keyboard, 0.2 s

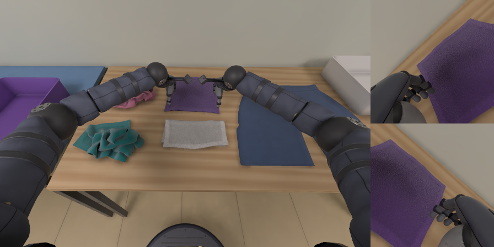R 146 516 557, 0 100 2, 0 -2 100, 72, tips 15 3 124, 21 90 126, 4 91 125, -13 91 122, -28 93 108. L -65 513 569, 0 100 3, -13 3 -99, 71, tips 15 -4 125, 21 -90 126, 4 -90 125, -13 -91 122, -28 -92 108. Base. Head 0 52. Camera 1393, 0 78 62, 100 0 0

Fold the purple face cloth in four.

B 12 0 0.0
